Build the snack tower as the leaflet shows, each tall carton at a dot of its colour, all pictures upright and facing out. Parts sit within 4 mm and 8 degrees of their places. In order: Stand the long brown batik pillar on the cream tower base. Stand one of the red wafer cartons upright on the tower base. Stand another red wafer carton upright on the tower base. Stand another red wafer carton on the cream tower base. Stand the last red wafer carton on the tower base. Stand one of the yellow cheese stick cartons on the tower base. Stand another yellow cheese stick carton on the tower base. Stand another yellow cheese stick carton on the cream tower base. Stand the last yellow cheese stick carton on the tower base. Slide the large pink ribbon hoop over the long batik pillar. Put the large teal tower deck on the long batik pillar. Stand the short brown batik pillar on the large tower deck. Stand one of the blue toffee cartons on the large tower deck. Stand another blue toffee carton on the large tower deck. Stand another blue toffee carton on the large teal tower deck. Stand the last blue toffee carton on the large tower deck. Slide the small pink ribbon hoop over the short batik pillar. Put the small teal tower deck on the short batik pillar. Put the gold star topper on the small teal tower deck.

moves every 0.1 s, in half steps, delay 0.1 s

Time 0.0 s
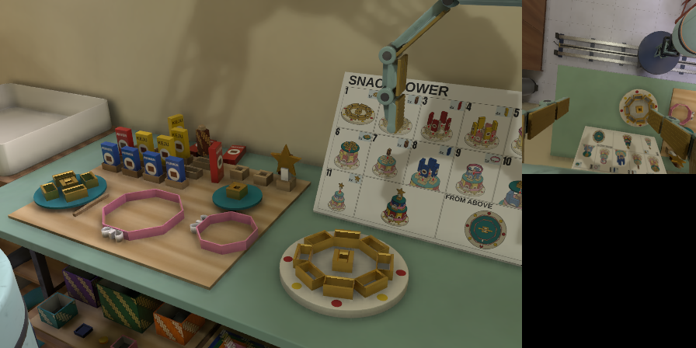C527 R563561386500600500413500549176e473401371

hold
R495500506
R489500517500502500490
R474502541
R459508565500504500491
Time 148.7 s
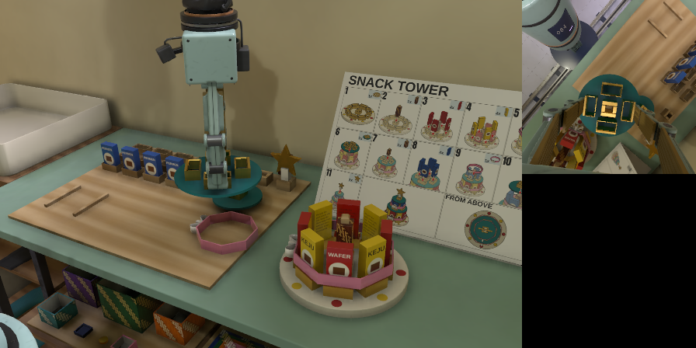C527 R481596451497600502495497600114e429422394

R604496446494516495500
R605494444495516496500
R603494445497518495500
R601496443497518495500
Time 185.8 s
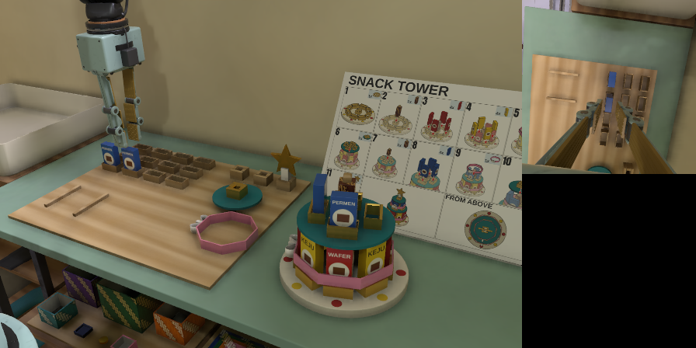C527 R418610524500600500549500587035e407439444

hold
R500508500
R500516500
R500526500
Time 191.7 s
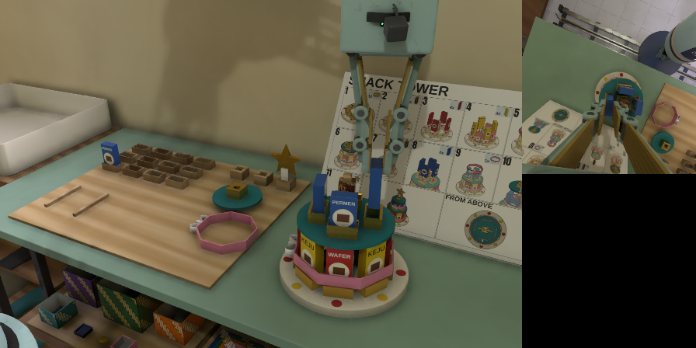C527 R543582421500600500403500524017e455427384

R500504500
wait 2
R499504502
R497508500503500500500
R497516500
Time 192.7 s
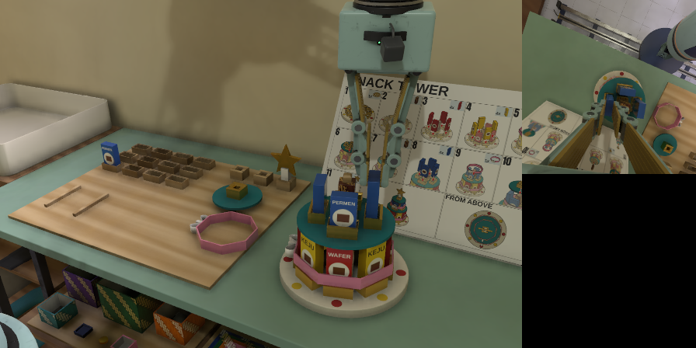C527 R542587421500600501403500524017e458429384

R497514500
R498506499
hold
hold
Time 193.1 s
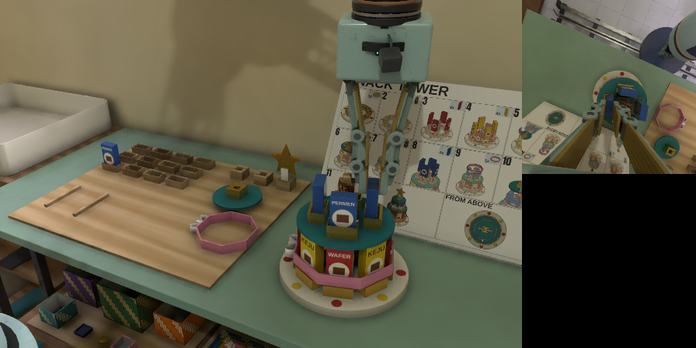C527 R542590421500600501403500524017e459429385

R500502500500502500510
R500502500500502500505
hold
hold
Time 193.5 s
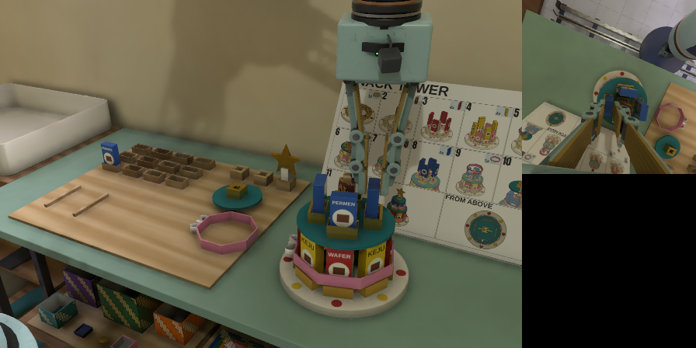C527 R542590421500600501403500525026e459429385

hold
R500494500
R500478500
R499450502
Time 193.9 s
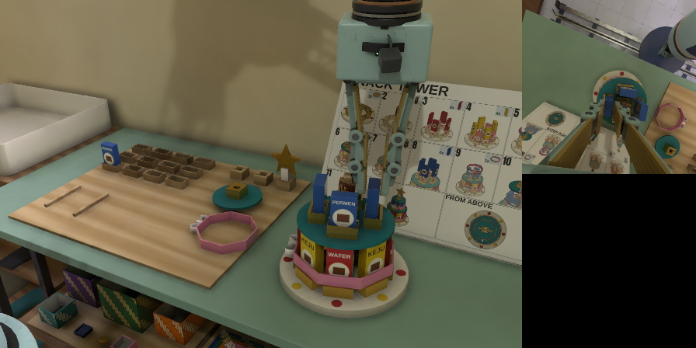C527 R542590421500600501403500525022e459429385

R495422503500500500503
R475416521
R444434542499502502505
R422464563499504502500
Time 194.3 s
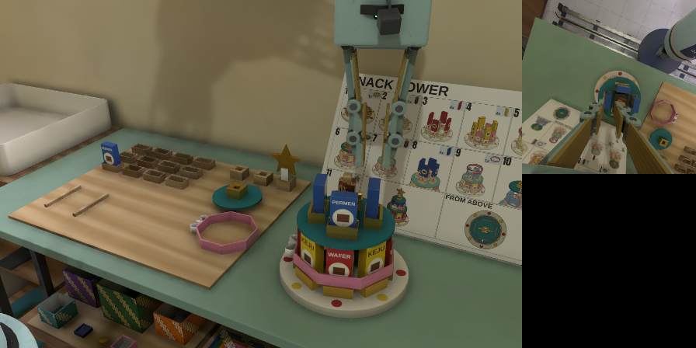C527 R540577422501600502403500525025e450425382

R409488570499504502500
R407506572500504503500
R406514573502506504504
R406518570
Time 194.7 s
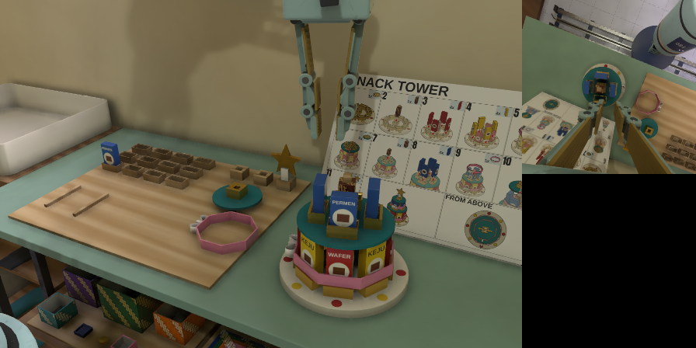C527 R524572436502600500404502527027e438422385

R406520573502504504500
R405522572502504504500
R406520573505506504505
R406520570
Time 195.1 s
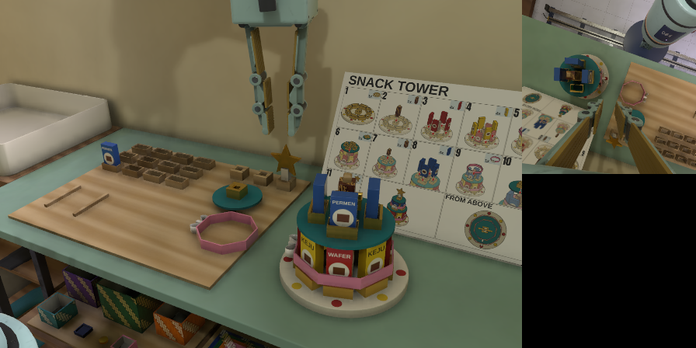C527 R505576450502600499405502531031e431421389

R407520572503504505500
R406520573503504505500
R406520573503506505504
R406520570
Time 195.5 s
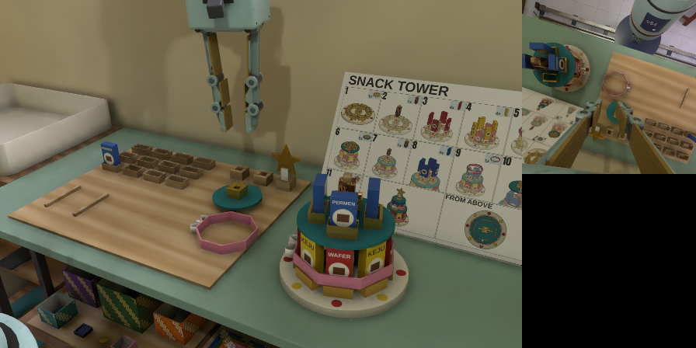C527 R486580465502600499406502534036e426421395

R406522573503504505500
R405520572503504505500
R406520573503506505505
R407520572
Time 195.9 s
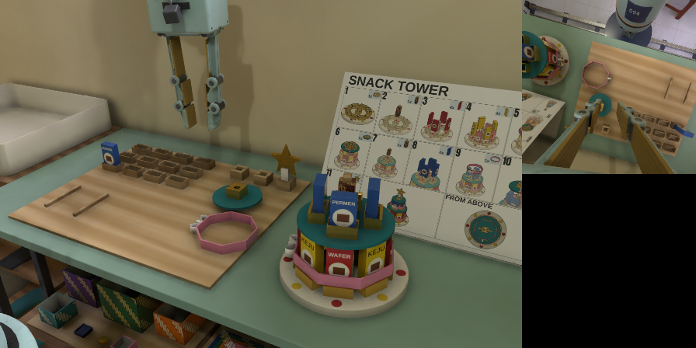C527 R467584479502600499407502537040e421422403

R407520572503504505500
R406520570503506505500
R406522573503506505504
R406522573503504505500
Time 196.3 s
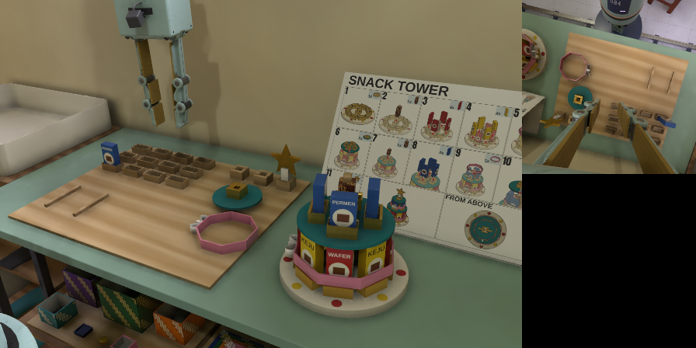C527 R449588494502600499409502540045e416425412

R406522573503504505500
R406522570503504505500
R406520570505504504505
R409522570505504504500
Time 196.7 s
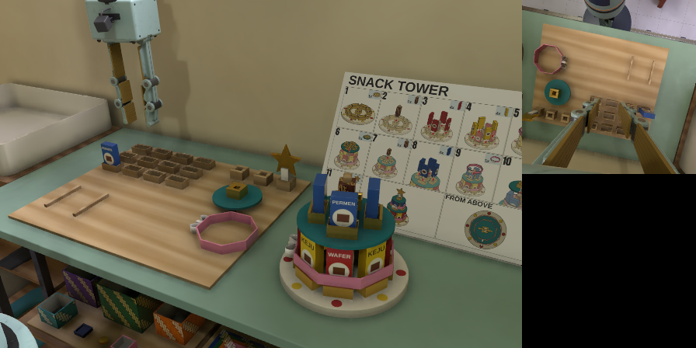C527 R430592509502600499410502543049e410429424

R411526567503506505500
R419532563
R423538559503504505500
R437548549
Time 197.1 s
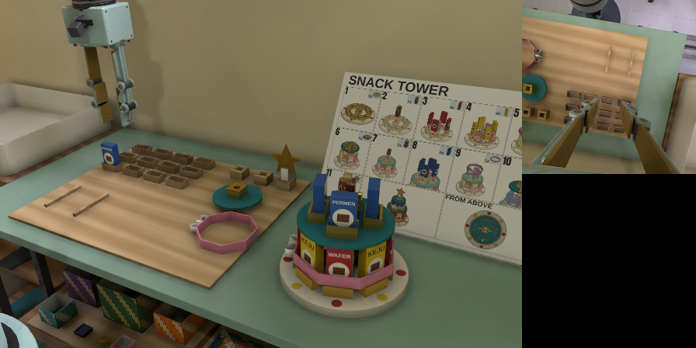C527 R412596522501600499411502546054e403434435

R455558536503502503500
R475554521
R488540508
R497522500
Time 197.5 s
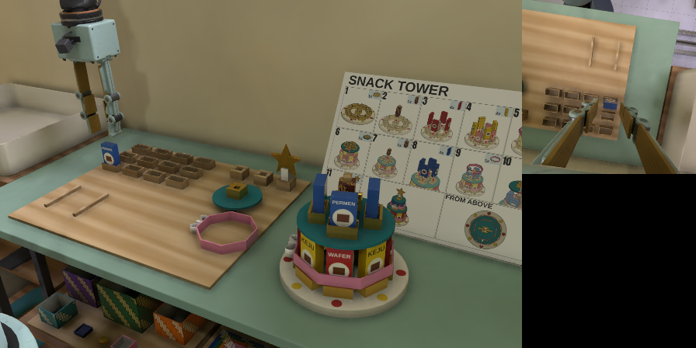C527 R402607530501600499412502548054e399440446

hold
hold
hold
R500504500
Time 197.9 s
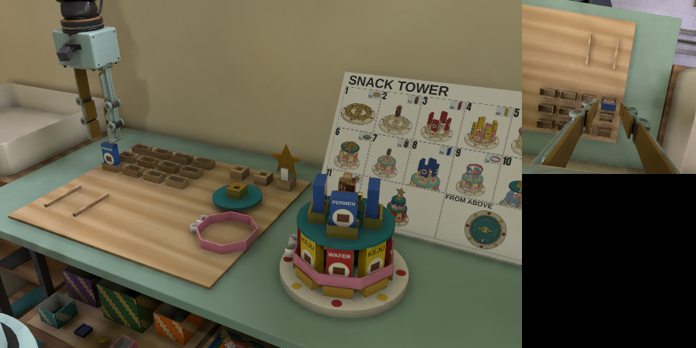C527 R402609530500600500412500548054e399441447

R498512499500502500500
R498524499
R498538499
R500546500500500500489
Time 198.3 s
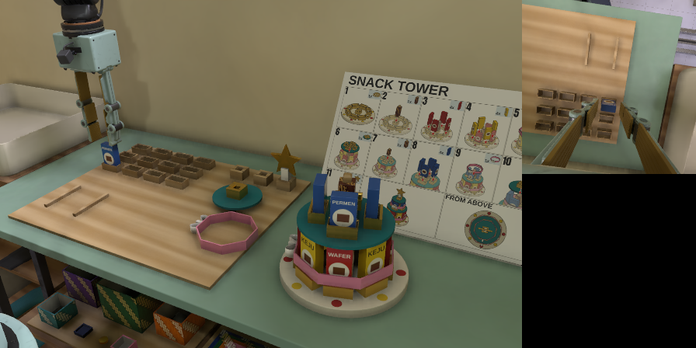C527 R402612530500600500412500548054e399442449

R500540500
R500524500
R500510500
hold
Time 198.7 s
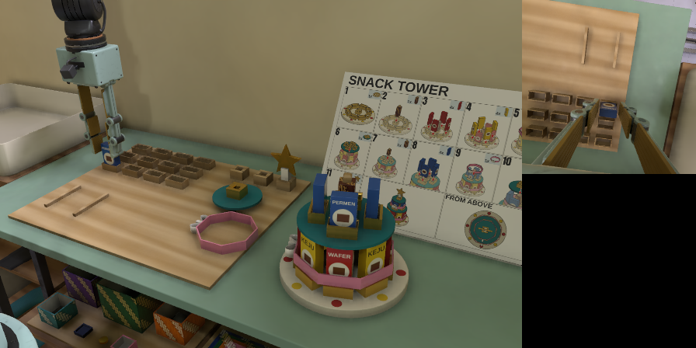C527 R402619530500600500413500548044e399445454

R500500500
R500500500502500501492
hold
hold
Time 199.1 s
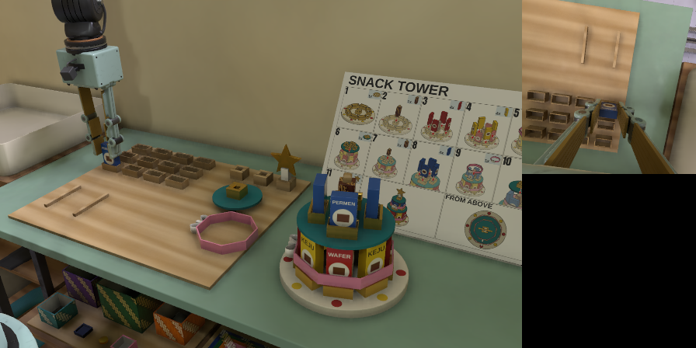C527 R402620530500600500412500548039e399445454

hold
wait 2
R500486500
R500468500
R501436498
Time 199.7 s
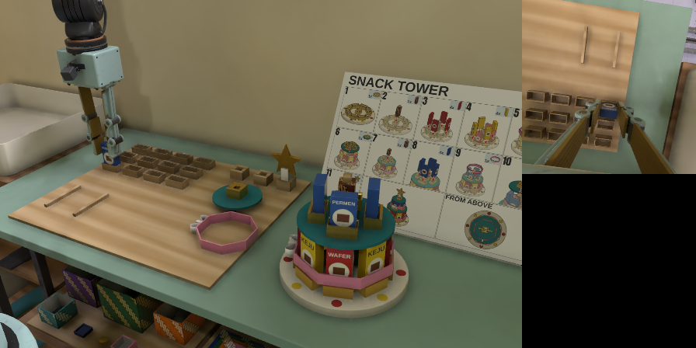C527 R402619530500600500413499548039e400445453

R501414498498502499500
R512400492498508499500
R527404483497516500500
R544426469499526502500
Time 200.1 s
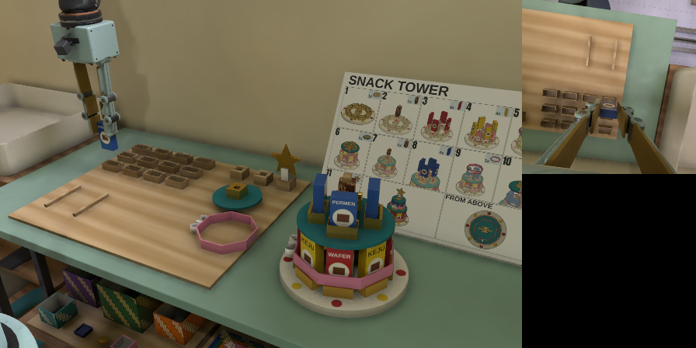C527 R403603529500600501414500550039e399438442

R556450460499534502500
R564472457497540500500
R565480455496540499500
R565486455497540497500
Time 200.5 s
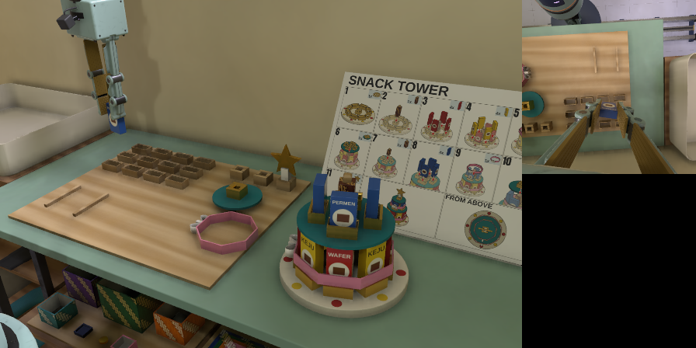C527 R413591522499600501427498568039e404431430

R565492455497540497500
R567494454497540497500
R565496455497538497500
R564496454498538499500
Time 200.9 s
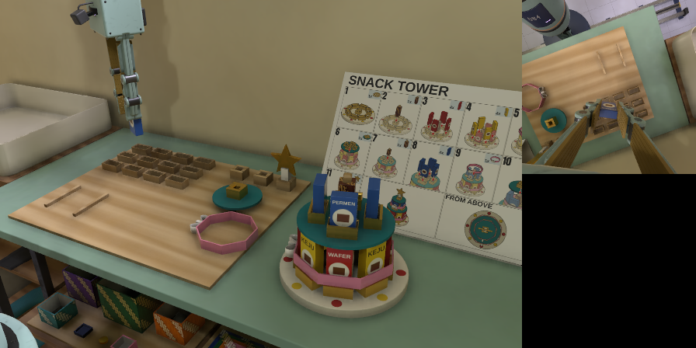C527 R426589513499600501449499586039e409428424

R565496455498540499500
R565494455497540497500
R564496454497538497500
R564496454497538497500
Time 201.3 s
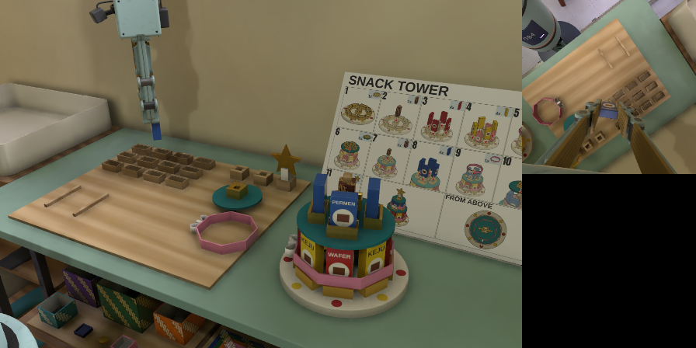C527 R440588504498600501475498597039e414426417

R565494455498540496500
R565496455497540497500
R564496454497540497500
R564496454497540497500
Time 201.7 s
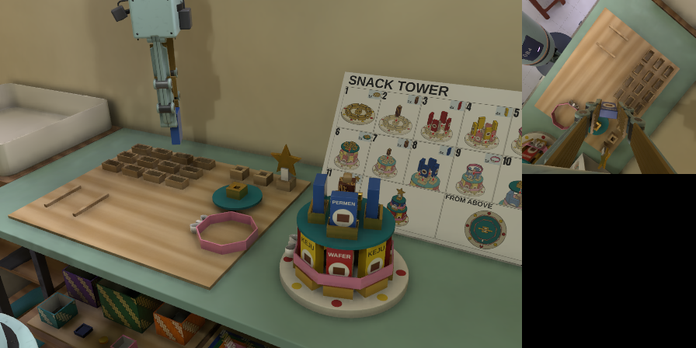C527 R453587494499600501503499600039e419425412

R564494454497540497500
R564496457498538496500
R564496457497538497500
R564496454497540497500
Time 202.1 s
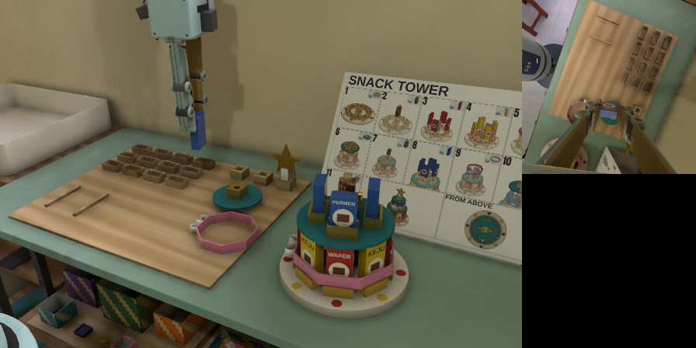C527 R466586485498600501531500595039e423424407

R565496455497540497500
R564496454498540496500
R565496455498538496500
R564496454497538497500
